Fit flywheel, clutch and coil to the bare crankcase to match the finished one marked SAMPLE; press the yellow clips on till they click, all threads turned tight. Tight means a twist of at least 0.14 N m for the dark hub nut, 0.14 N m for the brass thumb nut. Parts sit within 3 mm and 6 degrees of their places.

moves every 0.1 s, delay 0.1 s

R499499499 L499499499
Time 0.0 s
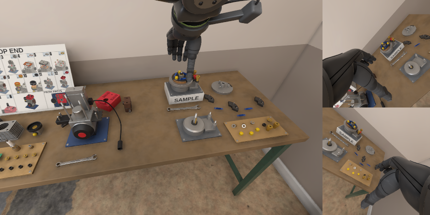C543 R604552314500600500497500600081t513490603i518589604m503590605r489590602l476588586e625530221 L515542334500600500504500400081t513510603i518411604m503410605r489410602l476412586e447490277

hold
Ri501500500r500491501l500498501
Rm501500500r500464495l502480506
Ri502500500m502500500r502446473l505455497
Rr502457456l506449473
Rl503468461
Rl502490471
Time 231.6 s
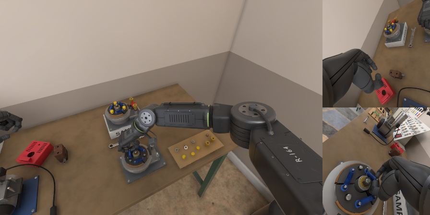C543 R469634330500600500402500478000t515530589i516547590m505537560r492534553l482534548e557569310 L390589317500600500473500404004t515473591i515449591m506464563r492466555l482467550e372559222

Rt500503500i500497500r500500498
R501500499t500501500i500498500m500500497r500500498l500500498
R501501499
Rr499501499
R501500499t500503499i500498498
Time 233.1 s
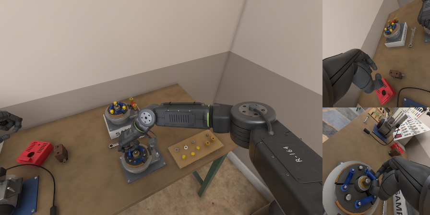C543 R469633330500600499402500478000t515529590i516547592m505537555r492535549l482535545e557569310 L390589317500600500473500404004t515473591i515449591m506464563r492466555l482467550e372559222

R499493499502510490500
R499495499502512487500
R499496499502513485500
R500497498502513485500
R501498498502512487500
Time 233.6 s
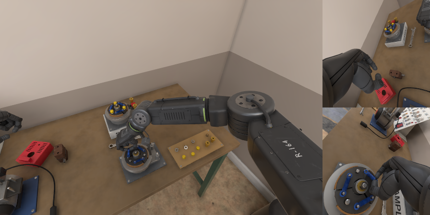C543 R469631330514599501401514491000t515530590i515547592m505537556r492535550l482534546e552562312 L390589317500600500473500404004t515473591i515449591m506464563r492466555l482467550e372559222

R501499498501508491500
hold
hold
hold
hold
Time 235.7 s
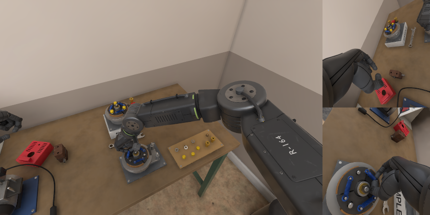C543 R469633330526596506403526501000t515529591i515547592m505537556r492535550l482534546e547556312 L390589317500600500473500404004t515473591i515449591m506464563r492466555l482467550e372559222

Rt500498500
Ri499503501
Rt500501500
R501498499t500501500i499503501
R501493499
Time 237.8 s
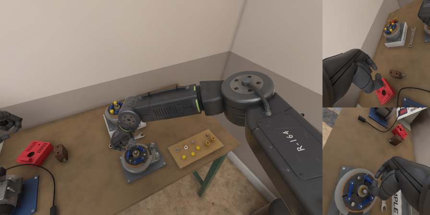C543 R469626326530596501404530502000t515530590i515549591m505536562r491534555l482533550e546552312 L390589317500600500473500404004t515473591i515449591m506464563r492466555l482467550e373559222

R501508498t500502499i500498499m500500499l501500500
Rt500500501i500501501m500500501r500500501l500500501
Rt500501501
R501500499i500501501
hold
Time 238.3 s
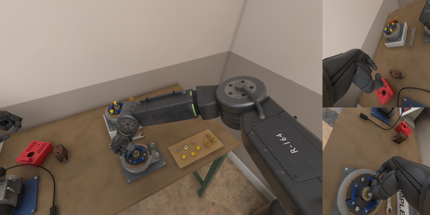C543 R468629325531595499405531502000t515531591i516548592m505537562r492534556l482533550e545553312 L390589317500600500473500404004t515473591i515449591m506464563r492466555l482467550e373559222

hold
R501500499
R501501499
R501502499
R501502499
R501502498
R501503498
R501504498
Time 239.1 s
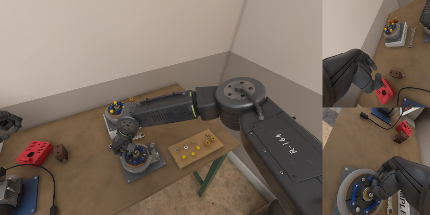C543 R468630325531595499405531502000t515531591i516548592m505537562r492534556l482533550e545554312 L390589317500600500473500404004t515473591i515449591m506464563r492466555l482467550e373559222

R501504498
R501499499
hold
hold
hold
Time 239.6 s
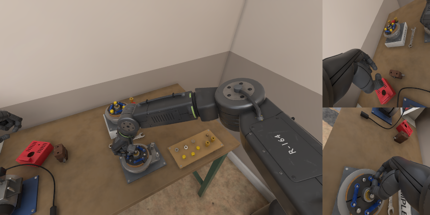C543 R468631325531595500405531502000t515531591i516548592m505537562r492534556l482533550e545554312 L390589317500600500473500404004t515473591i515449591m506464563r492466555l482467550e373559222

hold
hold
R501496499t499497500i499503500
R501491499t500495500i499505500
R501485499
R502481499
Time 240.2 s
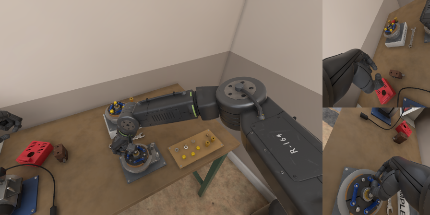C543 R468629325531595500405531502003t515528591i515551592m505537562r492534556l482533550e545554312 L390589317500600500473500404004t515473591i515449591m506464563r492466555l482467550e373559222

R502479499
R501479499
R501485499
hold
hold
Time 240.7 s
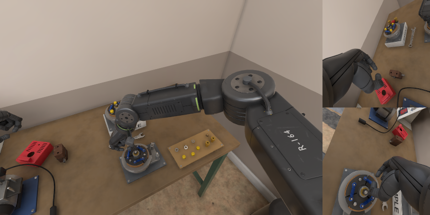C543 R469621325531595500405531503006t515526591i515553592m505537562r492534556l482533550e547549312 L390589317500600500473500404004t515473591i515449591m506464563r492466555l482467550e372559222

hold
hold
R507496501500502501500t499495500i499505500
R515494504500504502500
R527496509500508504500e527495501
R536501513500511505500e536497500
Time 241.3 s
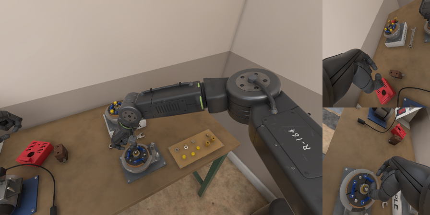C543 R472620326529596498405529506013t514522591i514557592m505537562r492534556l482533550e552548312 L390589317501600500473500404004t515473591i515449591m506464563r492466555l482467550e373559222

R546507517501514507500e545498498
R553512519501517508500
R558515521502519508500
R560516521502520509500
R561517521503520509500
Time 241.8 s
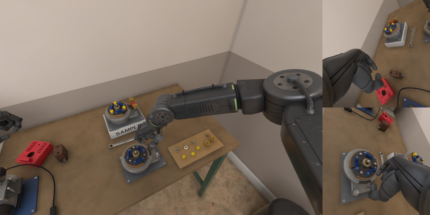C543 R491625334519598495406519527013t514522591i514558592m505537562r492534556l482533550e568548311 L390589317501600500473500404004t515473591i515449591m506464563r492466555l482467550e372559222

R562517521503520509500e553511481
R562518522504520508500e549509480
R562518522505520508500
R559517520505520507500
R556516519505519507500
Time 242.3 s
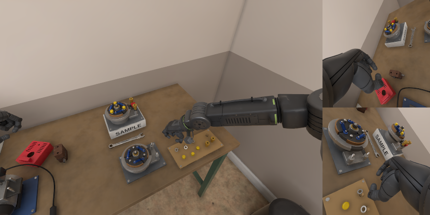C543 R518633344503600498418504557013t514521591i514558592m505537562r492534556l482533550e594554301 L390589317501600500473500404004t515473591i515449591m506464563r492466555l482467550e372559222

R550515516505517506500
R543513515505514505500
R534512511504511503500
R525511508503508502500
R515508504502505501500
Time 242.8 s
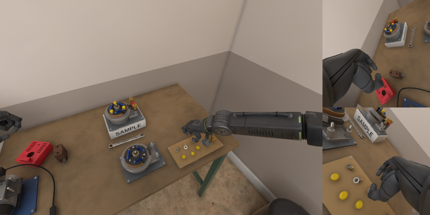C543 R534639351496600503431495572013t514521591i514558592m505537562r492534556l482533550e604560293 L390589317500600500473500404004t515473591i515449591m506464563r492466555l482467550e372559222

hold
hold
hold
hold
R502504500
R503509500
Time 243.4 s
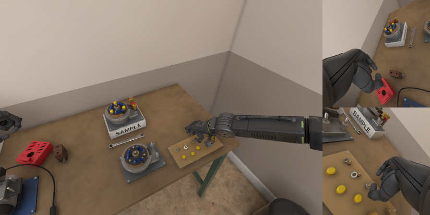C543 R536640351496600504432494573013t514521591i514558592m505537562r492534556l482533550e605561292 L390589317500600500473500404004t515473591i515449591m506464563r492466555l482467550e372559222

R504515500
R503517499
R502516499
R501512499
R501508499
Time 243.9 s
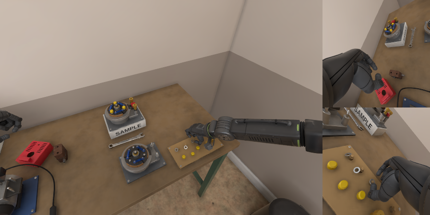C543 R537646352496600504432494573013t514521591i514558592m505537562r492534556l482533550e604565292 L390589317500600500473500404004t515473591i515449591m506464563r492466555l482467550e372559222

R501503499
hold
hold
Rt501503500i501497500
Rt501505500i501494500
hold
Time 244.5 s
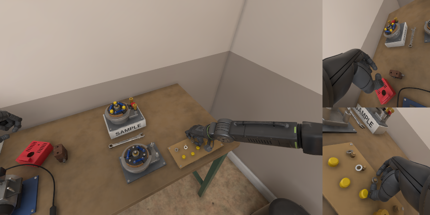C543 R537647352496600504432494573012t514522591i514557592m505537562r492534556l482533550e604566292 L390589317500600500473500404004t515473591i515449591m506464563r492466555l482467550e372559222

Ri500494500
Ri501494500
Rt500501500i501494500
Rt499499499i500498499
Rt500502498i500497497m500500498r500500498l501500498
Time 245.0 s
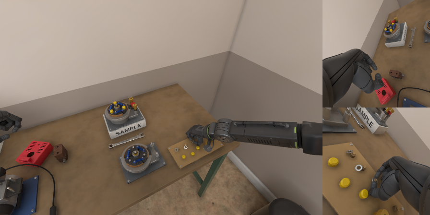C543 R537647352496600504432494573004t515526591i516549593m505537562r492534556l482533550e604565292 L390589317500600500473500404004t515473591i515449591m506464563r492466555l482467550e372559222

Rm500500497
Rt501505498i501496498r500500497
Rt501504499m500500497l500500498
Rr500500498
Ri500497499m500500497r500500498l500500498
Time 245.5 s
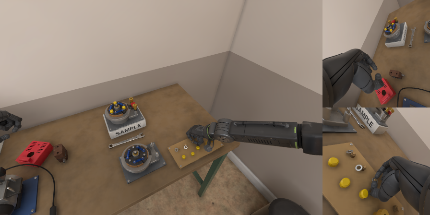C543 R537647352496600504432494573004t515526590i516548591m505537559r492534553l482533548e604565292 L390589317500600500473500404004t515473591i515449591m506464563r492466555l482467550e372559222

hold
Rm500500498r500500498l500501498
R500497499
R500492499
R498484498e501490501
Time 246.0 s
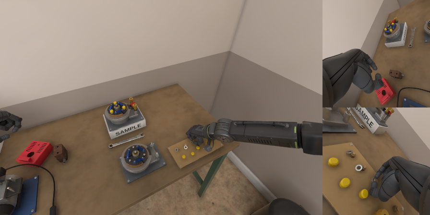C543 R537647352496600504432494573004t515526590i515548592m505537556r492534550l482534545e604565292 L390589317500600500473500404004t515473591i515449591m506464563r492466555l482467550e372559222

R494477496m500501499r500501499e502486501
R486474492
R474476487499500500500
R462479481498500499500
R452482477
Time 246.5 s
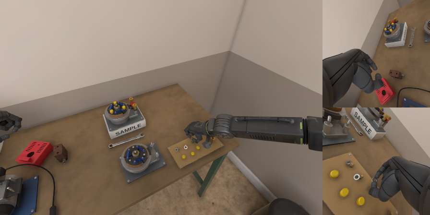C543 R531638349496600504432494573004t515526590i515548592m505538555r492534549l482534545e604561293 L390589317500600500473500404004t515473591i515449591m506464563r492466555l482467550e372559222

R446484474499500499500
R443485472499500499500e472506520
R442485471499500499500e467504522
R441485471499500499500e463503523
R443485472499500499500e460504522
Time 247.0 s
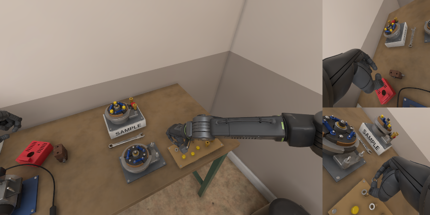C543 R509631338498600502432497574004t515527590i515548592m505538555r492534549l482534545e592564301 L390589317500600500473500404004t515473591i515449591m506464563r492466555l482467550e372559222

R447486473498500499500e459504520
R453489476e460503517
R460494479i501495498r500501499
R469501484
R480509489500500500500
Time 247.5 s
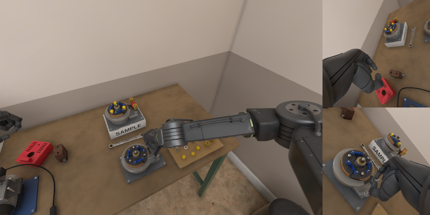C543 R488627328500600500433500574003t515527590i516547591m505538555r492535549l482534545e577566308 L390589317500600500473500404004t515473591i515449591m506464563r492466555l482467550e372559222

R490511494
hold
hold
hold
hold
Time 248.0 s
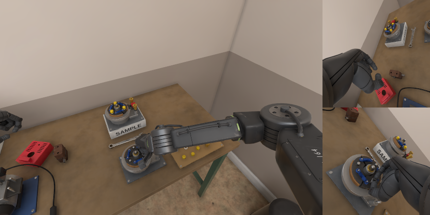C543 R484630326500600500432500574003t515526590i516547591m505538555r492535548l482534545e574569308 L390589317500600500473500404004t515473591i515449591m506464563r492466555l482467550e372559222

R501500499
hold
R501501499
R501503499
R501504499
R501505499
R501504500
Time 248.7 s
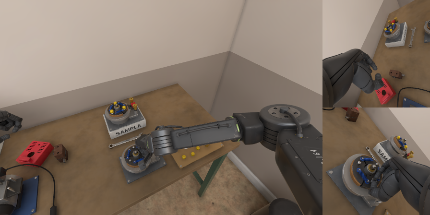C543 R484632326500600500432500574003t515526590i516547591m505538555r492535548l482534545e574569308 L390589317500600500473500404004t515473591i515449591m506464563r492466555l482467550e372559222

R501503499
R501503499
hold
hold
R501498499
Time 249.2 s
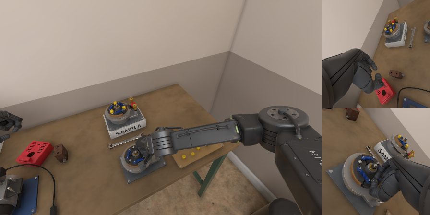C543 R484633326500600500432500574003t515526590i516546591m505538555r492535548l482534545e574570308 L390589317500600500473500404004t515473591i515449591m506464563r492466555l482467550e372559222

hold
hold
R501499499
hold
hold
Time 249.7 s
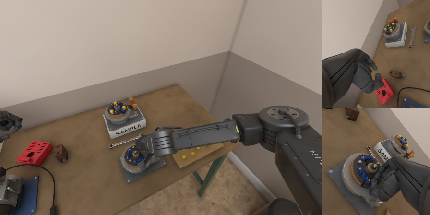C543 R484633326500600500432500574003t515526590i516546591m505538555r492535548l482534545e574570308 L390589317500600500473500404004t515473591i515449591m506464563r492466555l482467550e372559222

Rt500503499i500498499m500499501r500500501
Rt500500499i500503500m500499503r500500502l500500501
Rt500497501i499508500m500499505r500499503l500499503
Rt500496501i499509500r500497504
Rt500496501i499507500m500500505r500498503
Ri499505501r500499503l500500501
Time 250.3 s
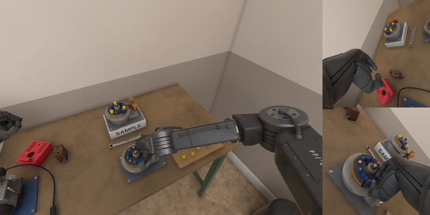C543 R484633326500600500432500574009t515524591i515554591m505536560r492533552l482533548e574570308 L390589317500600500473500404004t515473591i515449591m506464563r492466555l482467550e372559222

Rl500500501
Rl500500501
R501497499r500501501l501500502
R501493499
R501486499i500500499
R501478499i500499500
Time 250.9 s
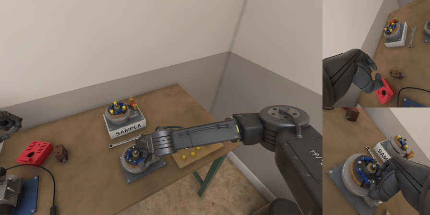C543 R484631326500600500433500574012t515522591i514558592m505536562r492534555l482533550e574570308 L390589317500600500473500404004t515473591i515449591m506464563r492466555l482467550e372559222

R501474499i500499500
R501472499
R501478499
R501486499
hold
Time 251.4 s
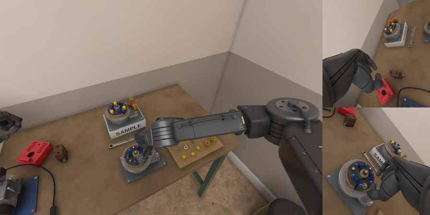C543 R484622326500600500433500574012t515522591i514557592m505536562r492534555l482533550e575564308 L390589317500600500473500404004t515473591i515449591m506464563r492466555l482467550e372559222

hold
hold
hold
R509499500500498500500t500499500i500501500
R518500501500496500500
R530505503500492500500e527493491
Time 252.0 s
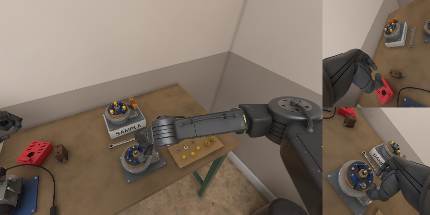C543 R486621326500600500431500573013t515521591i514557592m505536563r492534555l482533550e578563308 L390589317501600500473500404004t515473591i515449591m506464563r492466555l482467550e373559222

R539513504500488500500
R548521506500484500500
R554527506500482500500
R558529507500481500500
R558529507500481500500
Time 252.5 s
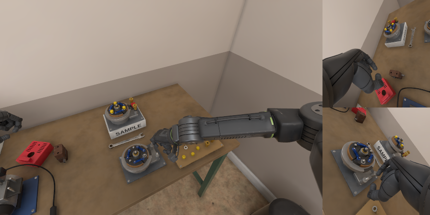C543 R505630329500600500417500556013t515521591i514558592m505536563r492534555l482533550e594562300 L390589317501600500473500404004t515473591i515449591m506464563r492466555l482467550e372559222

R553526506500483500500e525487484
R546523506500485500500
R536520505500488500500
R526516504500491500500
R516511502
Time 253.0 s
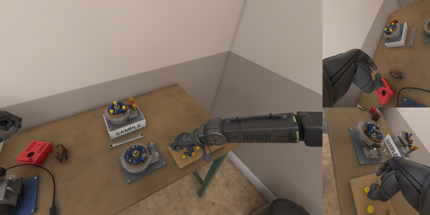C543 R522639331500600500407500538013t515521591i514558592m505536563r492534555l482533550e602558295 L390589317500600500473500404004t515473591i515449591m506464563r492466555l482467550e372559222

hold
hold
hold
hold
R499504499
R499509499
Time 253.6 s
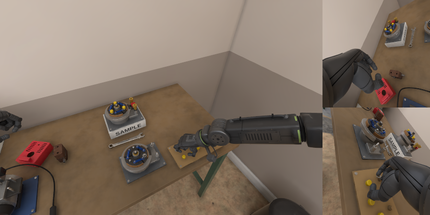C543 R525641332500600500406500535013t515521591i514558592m505536563r492534555l482533550e602558295 L390589317500600500473500404004t515473591i515449591m506464563r492466555l482467550e372559222

R498514499
R499516499
R500516499
R500512499
R500507499
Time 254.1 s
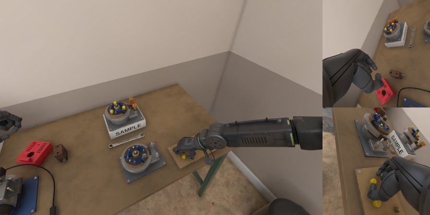C543 R524647332500600500406500535013t515521591i514558592m505536563r492534555l482533550e601561296 L390589317500600500473500404004t515473591i515449591m506464563r492466555l482467550e372559222

hold
hold
hold
R502500499t500503500i500497500
Rt500505500i501495500
Ri501495500
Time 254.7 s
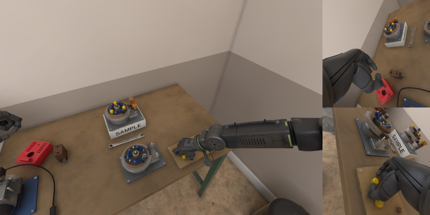C543 R524648332500600500406500535010t515523591i514555592m505536562r492534555l482533550e600562296 L390589317500600500473500404004t515473591i515449591m506464563r492466555l482467550e372559222

R501499500i501495500
Ri500495500
Rt500502500i500495500
Rt500499499i500499499
Rt500502498i501497498m500500499r500500499l500500499
